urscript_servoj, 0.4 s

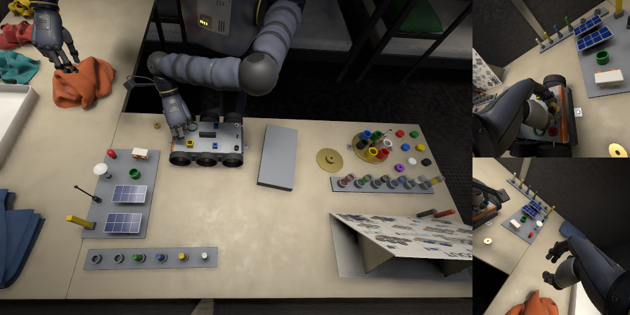R joints 97 77 -79 119 89 -69 19, 482 -292 242, -1 1 -100, 91 42 0, 25, tips 15 27 124, 24 67 125, 6 67 125, -10 40 66, -21 39 59. L joints 96 9 -108 106 69 -102 143, 475 30 81, 0 0 -100, -68 -73 0, 19, tips 15 -30 124, 24 -65 125, 6 -64 125, -10 -43 56, -22 -41 51. Torso joints 701. Base. Camera 806 360 744, -44 -14 -89, -41 91 6
servoj([1.6912, 1.3387, -1.3812, 2.0755, 1.5460, -1.2121, 0.3398]) # right
rq_move(188) # right
set_thumb([0.015, 0.027, 0.124]) # right
set_index([0.024, 0.067, 0.125]) # right
set_middle([0.006, 0.067, 0.125]) # right
set_ring([-0.010, 0.040, 0.066]) # right
set_little([-0.021, 0.039, 0.059]) # right
servoj([1.6774, 0.1638, -1.8849, 1.8414, 1.2040, -1.7788, 2.4943]) # left
rq_move(204) # left
set_thumb([0.015, -0.030, 0.124]) # left
set_index([0.024, -0.065, 0.125]) # left
set_middle([0.006, -0.064, 0.125]) # left
set_ring([-0.010, -0.043, 0.056]) # left
set_little([-0.022, -0.041, 0.051]) # left
set_torso([0.701])
set_base([0.000, 0.000, 0.0000])

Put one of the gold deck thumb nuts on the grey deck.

rq_move(189) # right
servoj([1.7675, 0.3873, -1.9949, 2.0928, 0.8902, -1.3215, 1.8846]) # left
rq_move(244) # left
set_thumb([0.016, -0.041, 0.121]) # left
set_index([0.023, -0.060, 0.124]) # left
set_middle([0.006, -0.059, 0.123]) # left
set_ring([-0.011, -0.043, 0.056]) # left
set_little([-0.021, -0.042, 0.052]) # left
set_base([0.000, 0.000, 0.0002])
